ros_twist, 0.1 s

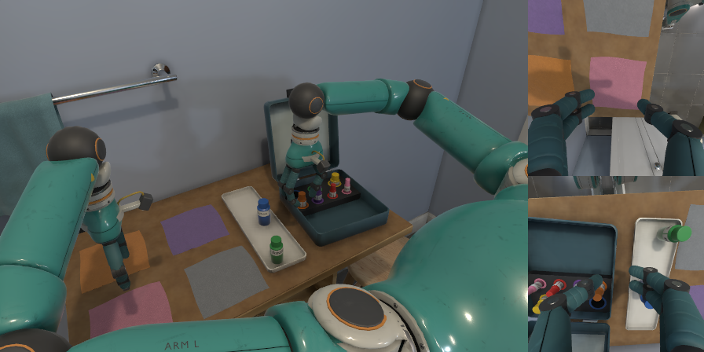R 471 -3 110, 0 2 -100, 7 100 2, 37, tips 0 -27 145, 12 26 147, -12 26 147. L 472 419 140, 0 1 -100, -99 11 0, 59, tips 0 39 145, 12 -38 147, -12 -38 146. Camera -40 427 593, 71 -45 -54, -56 -83 -5

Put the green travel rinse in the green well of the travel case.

right_twist: {linear: {x: -0.051, y: 0.112, z: -0.008}, angular: {x: 0.00, y: 0.01, z: 0.07}}
right_gripper: {position: 0.036}
right_thumb: {thumb_x: 0.000, thumb_y: 0.000, thumb_z: 0.000}
right_index: {index_x: 0.000, index_y: 0.000, index_z: 0.000}
right_middle: {middle_x: 0.000, middle_y: 0.000, middle_z: 0.000}
left_twist: {linear: {x: 0.000, y: 0.000, z: 0.000}, angular: {x: 0.00, y: 0.00, z: 0.00}}
left_gripper: {position: 0.060}
left_thumb: {thumb_x: 0.000, thumb_y: 0.000, thumb_z: 0.000}
left_index: {index_x: 0.000, index_y: 0.000, index_z: 0.000}
left_middle: {middle_x: 0.000, middle_y: 0.000, middle_z: 0.000}
